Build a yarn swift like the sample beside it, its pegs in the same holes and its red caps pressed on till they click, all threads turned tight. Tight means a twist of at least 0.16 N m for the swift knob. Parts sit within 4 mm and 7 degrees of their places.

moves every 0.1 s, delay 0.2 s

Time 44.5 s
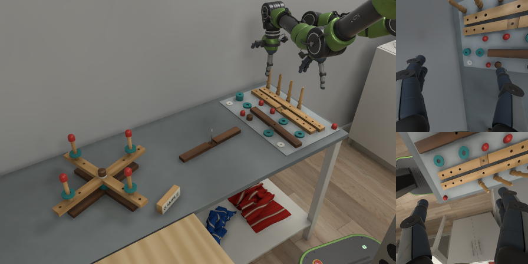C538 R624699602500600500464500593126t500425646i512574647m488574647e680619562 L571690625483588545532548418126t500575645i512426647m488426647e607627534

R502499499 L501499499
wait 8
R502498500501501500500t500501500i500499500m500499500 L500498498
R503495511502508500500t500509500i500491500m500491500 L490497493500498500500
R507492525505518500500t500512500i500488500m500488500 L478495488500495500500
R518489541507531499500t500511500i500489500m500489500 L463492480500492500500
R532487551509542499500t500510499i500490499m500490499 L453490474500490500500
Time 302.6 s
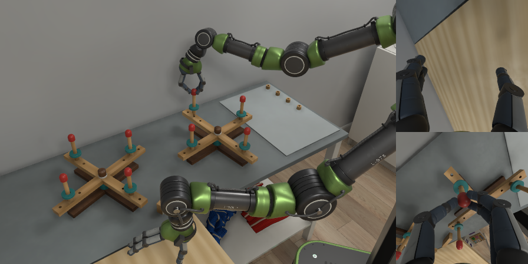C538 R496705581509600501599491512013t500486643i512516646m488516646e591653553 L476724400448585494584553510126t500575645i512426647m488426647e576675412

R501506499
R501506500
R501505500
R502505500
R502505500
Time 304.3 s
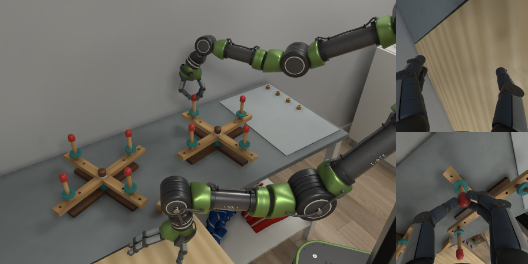C538 R496712581508600501599491512013t500486643i512516646m488516646e591653553 L476724400448585494584553510126t500575645i512426647m488426647e576675412

Rt500500501i500499500m500499500
Rt500499500i500501500m500501500
R502497500t500498500i500503500m500503500
R502487500t500497499i500503499m500503499
R504474499t500491501i500508500m500509500
R512457496t500479501i500518500m500518500
R525447491t500481502i500517501m500517501
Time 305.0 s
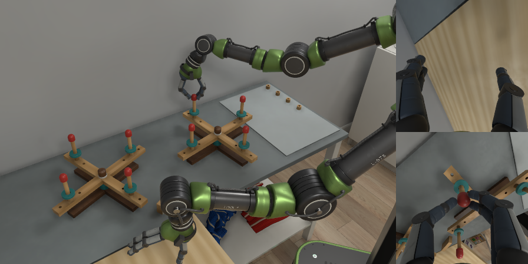C538 R497710581508600501599491512021t500482643i512520646m488520646e591653553 L476724400448585494584553510126t500575645i512426647m488426647e576675412

R542447486
R557455481t500494501
R568467477
R572477476
R569486477
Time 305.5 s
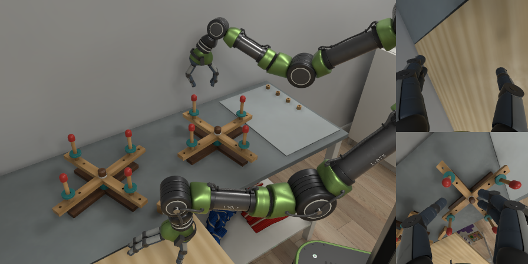C538 R509691577507600502599492512058t500462645i512537647m488537647e598663551 L476724400448585494584553510126t500575645i512426647m488426647e576675412

R561492480
R548496484
R536498488
R522499493
hold
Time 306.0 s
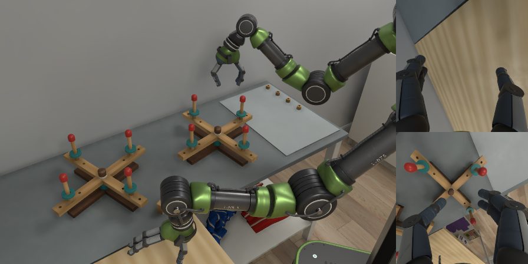C538 R533686569507600502599492512059t500461646i512538647m488538647e612678546 L476724400447585494584553510126t500575645i512426647m488426647e576675412

hold
hold
hold
hold
hold
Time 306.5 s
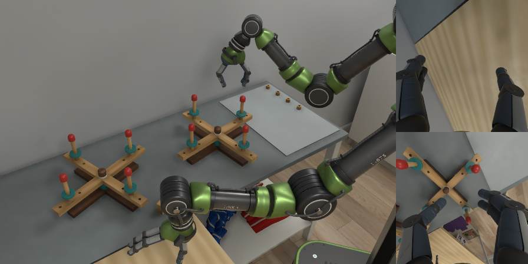C538 R537686568508600502599492512059t500461646i512538647m488538647e615680545 L476724400448585494584553510126t500575645i512426647m488426647e576675412

hold
hold
hold
hold
hold
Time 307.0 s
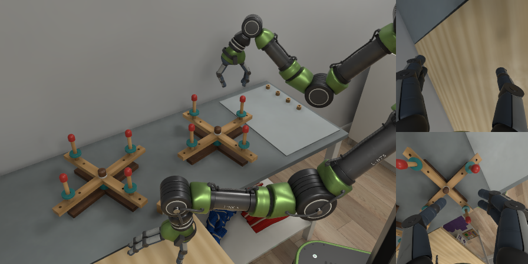C538 R537686568508600501599491512059t500461646i512538647m488538647e615680545 L476724400448585494584553510126t500575645i512426647m488426647e576675412

done
